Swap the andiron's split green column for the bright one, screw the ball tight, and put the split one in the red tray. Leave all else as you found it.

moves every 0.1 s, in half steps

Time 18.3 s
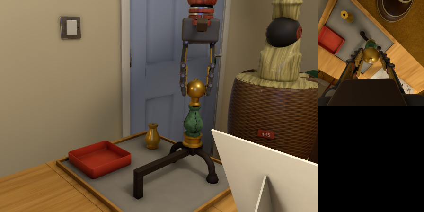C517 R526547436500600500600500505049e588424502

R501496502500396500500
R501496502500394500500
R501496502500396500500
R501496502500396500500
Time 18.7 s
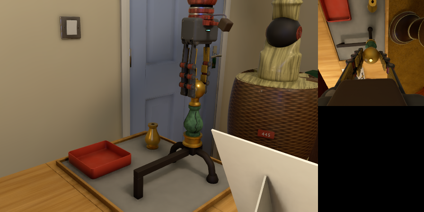C517 R526547436500600500568500573049e588424502

R501496502500396500500
R500496500500394500500
R500496500500394500500
R500496500500396500500
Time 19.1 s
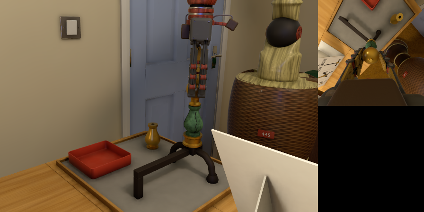C517 R526547437500600500497500600049e588424502

R500496500500396500500
R500496500501396502500
R500494500501396502500
R500494500501394502500
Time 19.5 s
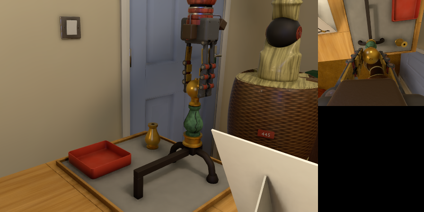C517 R526547437500600500428500570049e588424502

R500494500501394502500
R502494499501396502500
R502494499501396502500
R502492499501394502500
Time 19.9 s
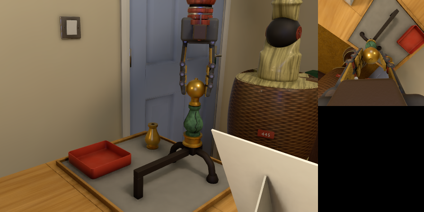C517 R526547437501600500400501509049e588424502

R502492499501394502500
R502492499499396502500
R502492501499396502500
R502492501499396502500
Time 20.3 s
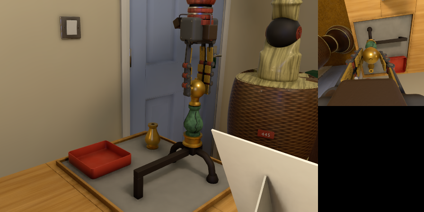C517 R526547436501600500429501429049e588424502

R502490501498396501500
R502490501498394501500
R502490501498394501500
R502490501499396502500
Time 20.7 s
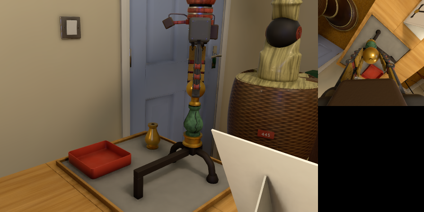C517 R526547436501600501500501400049e588423502

R502490501498406501500
R502490501498426501500
R502490501498450501500
hold
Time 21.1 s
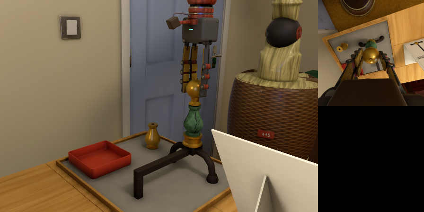C517 R526547436500600501553501415049e588423502

R502490501498494501500
Re498516499
hold
hold
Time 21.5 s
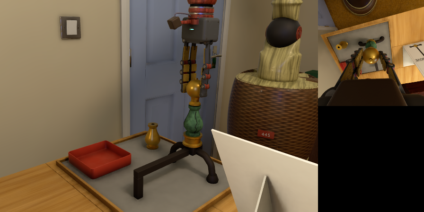C517 R526547436500600500555501417049e589424503

hold
R502496501500500500500
hold
hold
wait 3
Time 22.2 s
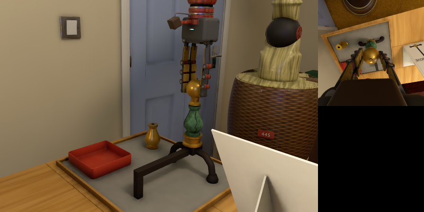C517 R526547436500600501555501417049e588424502

hold
hold
R502496501500500500513
hold
R501492502
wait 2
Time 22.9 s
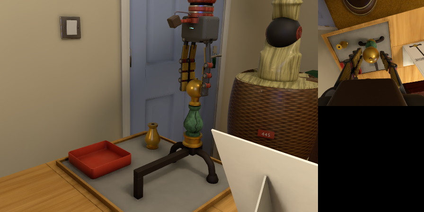C517 R526546436500600501555501417062e588424503

hold
hold
R502498501
R502500501
hold
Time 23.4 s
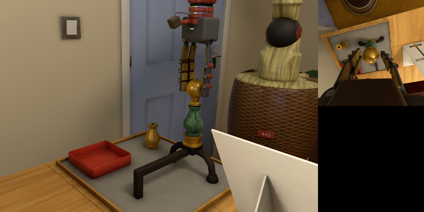C517 R526546436500600501555501417062e588424502

R501500504498504501500
R501498504498522501500
R503496503499544498500
R502496501499572498500
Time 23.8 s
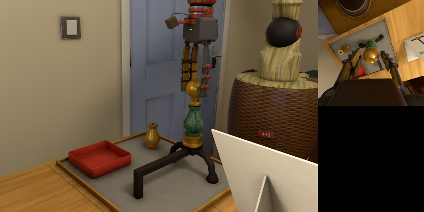C517 R526547436500600500541500409062e588424503

R500498500500594500500
R501498502500602500500
R502496501500604500500
R502496501500604500500
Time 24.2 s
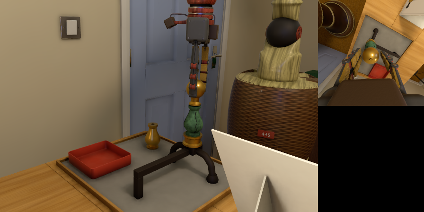C517 R526547436500600500461500408062e588424503

R502496501500604500500
R501498504500604500500
R501498502500606500500
R501496502500606500500
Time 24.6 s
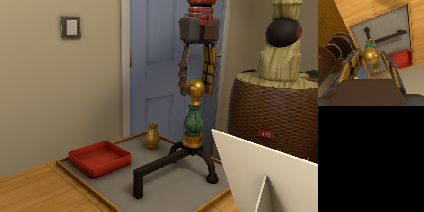C517 R526547436500600500407500462062e588424502

R502496501500604500500
R503498503499604498500
R503498503499604498500
R501496502500604500500
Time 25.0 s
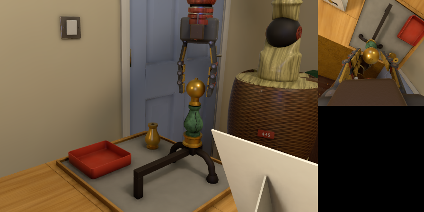C517 R526547436500600500407500538062e588424502

R501496502500604500500
R502498501500604500500
R502498501500604500500
R502496501500604500500
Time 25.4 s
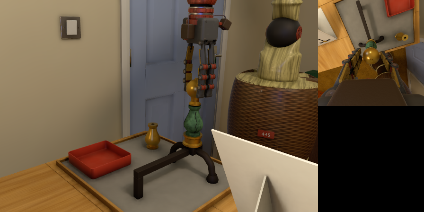C517 R526547436500600500460500592062e588424502

R501496502500604500500
R501496502500604500500
R501496502498604501500
R502496501498604501500
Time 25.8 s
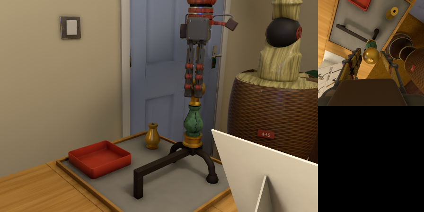C517 R526547436500600500536500593062e588423502

R503496503500604500500
R502496501500604500500
R501496502500604500500
R501496502498604501500
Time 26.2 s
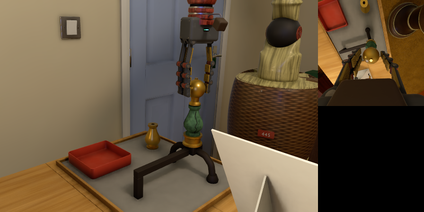C517 R526547436500600501586500550062e588423502

R501496502498606501500
R502496501500606500500
R502498501500600500500
R502498501500582500500
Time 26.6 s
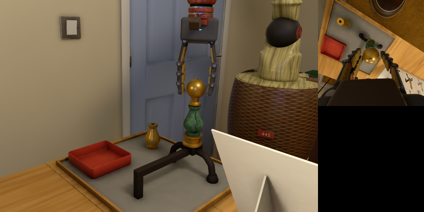C517 R526547436500600500597500476062e588423502

R502496501500560500500
R501496502498532501500
hold
hold
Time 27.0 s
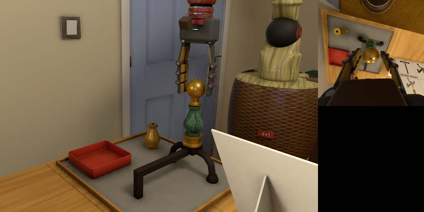C517 R526547436500600500586500450062e588423502

R502496501500500500500
hold
hold
R501498502500500500476
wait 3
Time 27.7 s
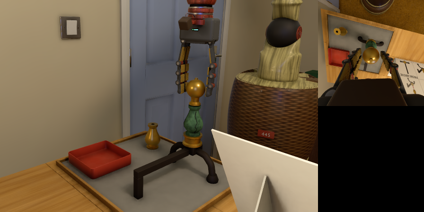C517 R526547436500600500586500449060e588423502

hold
hold
hold
hold
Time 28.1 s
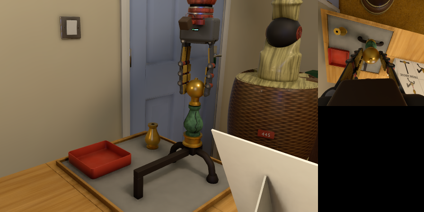C517 R526547436500600500586500449049e588423502

R501496502500496500500
R501496502500478500500
R501496502500456500500
R501496502500428500500
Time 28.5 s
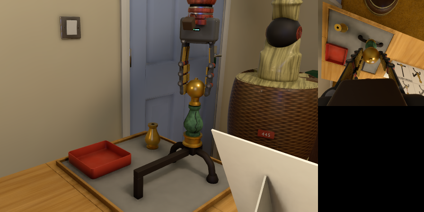C517 R526547436500600500591500459049e588423502

R501496502500406500500
R501496502500396500500
R501496502501396502500
R501496502501396502500
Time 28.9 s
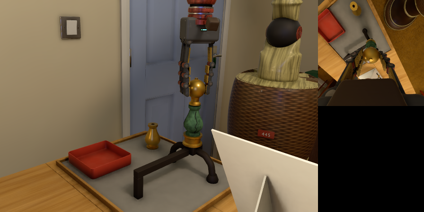C517 R526547436500600500593500535049e588423502

R501496502500396500500
R501496502498394501500
R501496502498394501500
R501496502499396502500
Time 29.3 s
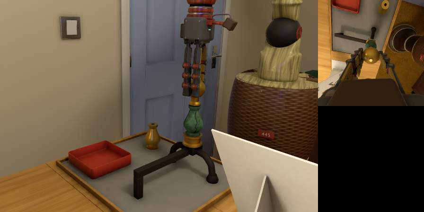C517 R526547436501600500550499587049e588423502

R501496502499396502500
R500496500498396501500
R500496500498396501500
R500494500498394501500
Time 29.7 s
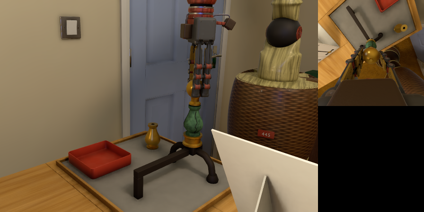C517 R526547437500600501466500594049e588423502

R500494500498394501500
R500494500498396501500
R500494500498396501500
R500494500498396501500
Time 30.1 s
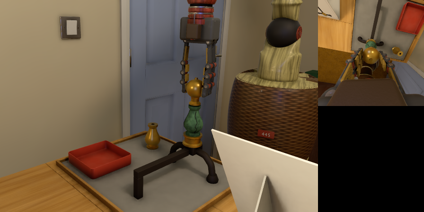C517 R526547437500600500410500543049e588423502

R500492500500396500500
R502492499500394500500
R502492499500394500500
R502492499498396501500
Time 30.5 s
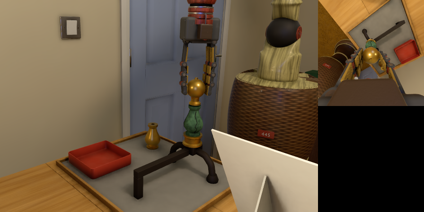C517 R526546437500600501405500467049e588423502

R502492499498396501500
R502490499500396500500
R502490501500394500500
R502490501500394500500
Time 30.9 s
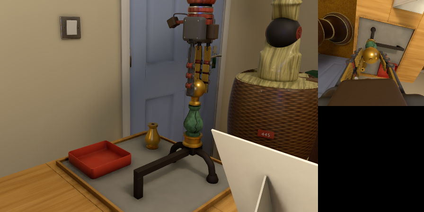C517 R526546436500600500447500416049e588423502

R502490501500396500500
R502490501500396500500
R502490501500398500500
R502490501501416502500
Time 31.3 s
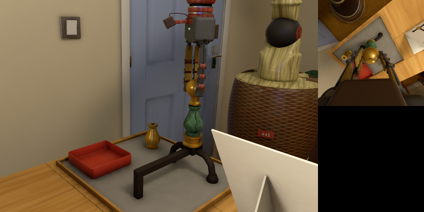C517 R526546436501600500530500405049e588422502

R502490501499440502500
R502490501500468500500
hold
Re502514499
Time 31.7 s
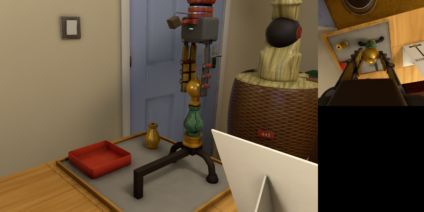C517 R526546436500600500555500417049e588422502

hold
hold
R502496501
hold
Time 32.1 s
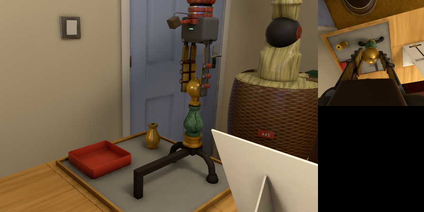C517 R526546436500600500555500417049e588423502

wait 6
R502498501500500500513
R502496501
R502494501
R502492501
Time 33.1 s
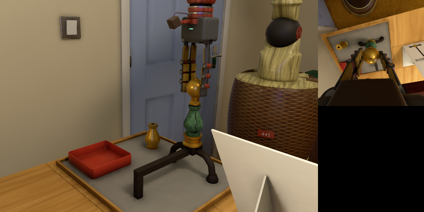C517 R526546436500600500555500417049e588423502

hold
hold
hold
hold
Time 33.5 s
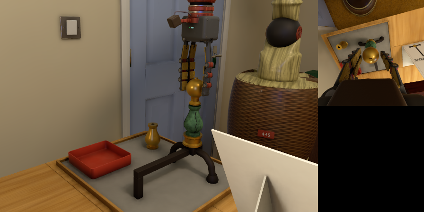C517 R526546436500600500555500417062e588423502

R501498502
R501500504
hold
R502498501498514501500
R502496501498534501500
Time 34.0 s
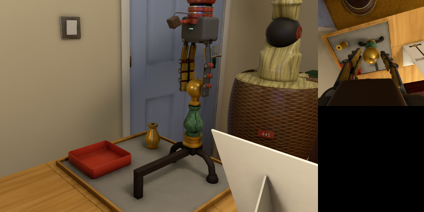C517 R526546436500600500552500415062e588423502

R501498502500560500500
R501498502500586500500
R501498502500600500500
R502496501500604500500
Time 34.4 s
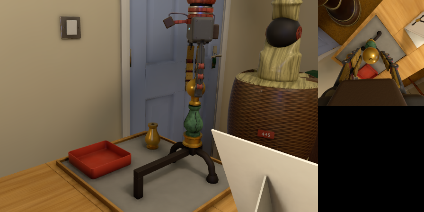C517 R526546436500600500497500400062e588423502

R502496501500606500500
R502496501500606500500
R501496502500604500500
R501496502500604500500
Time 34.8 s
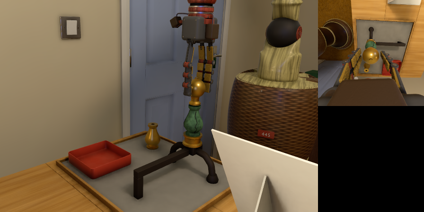C517 R526546436500600500428500431062e588423502

R501498502500604500500
R502498501500604500500
R502498501499604498500
R503496503499604498500
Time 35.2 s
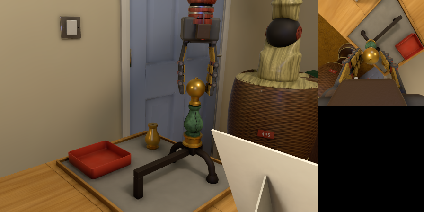C517 R526546436500600500400500501062e588423502

R501496504500604500500
R501496502500606500500
R502496501500606500500
R502496501500604500500
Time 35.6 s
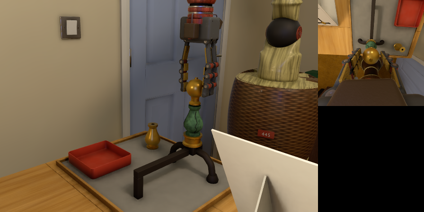C517 R526546436500600500430500572062e588423502

R501496502500604500500
R501498502500604500500
R501498502500604500500
R502496501500604500500
